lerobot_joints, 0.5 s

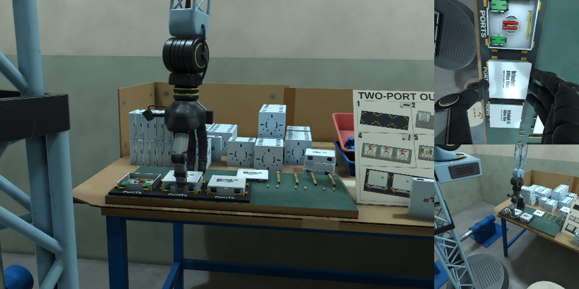R joints -7 71 2 117 9 -9 -22, 516 79 71, 0 1 -100, 93 36 0, 82, tips 0 -49 176, 30 57 178, 0 56 178, -30 57 178. Torso joints 799. Base. Camera -257 -421 339, 86 46 -21, 47 -88 1
{"j1.pos": -7.4, "j2.pos": 71.1, "j3.pos": 2.0, "j4.pos": 117.3, "j5.pos": 9.1, "j6.pos": -8.7, "j7.pos": -21.9, "grip.pos": 54, "thumb_x.pos": 0.0, "thumb_y.pos": -48.7, "thumb_z.pos": 175.9, "index_x.pos": 30.3, "index_y.pos": 56.5, "index_z.pos": 178.0, "middle_x.pos": 0.0, "middle_y.pos": 56.3, "middle_z.pos": 178.1, "ring_x.pos": -30.3, "ring_y.pos": 56.6, "ring_z.pos": 178.1, "t1.pos": 799.0, "forward.pos": 0.0, "left.pos": 0.0, "turn_left.pos": 0.0}

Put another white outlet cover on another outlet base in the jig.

{"j1.pos": -7.2, "j2.pos": 71.8, "j3.pos": 2.1, "j4.pos": 117.0, "j5.pos": 8.9, "j6.pos": -9.1, "j7.pos": -21.9, "grip.pos": 44, "thumb_x.pos": 0.0, "thumb_y.pos": -43.9, "thumb_z.pos": 175.6, "index_x.pos": 30.3, "index_y.pos": 54.6, "index_z.pos": 178.0, "middle_x.pos": 0.0, "middle_y.pos": 53.0, "middle_z.pos": 178.2, "ring_x.pos": -30.3, "ring_y.pos": 53.4, "ring_z.pos": 178.2, "t1.pos": 799.0, "forward.pos": 0.1, "left.pos": 0.0, "turn_left.pos": 0.0}
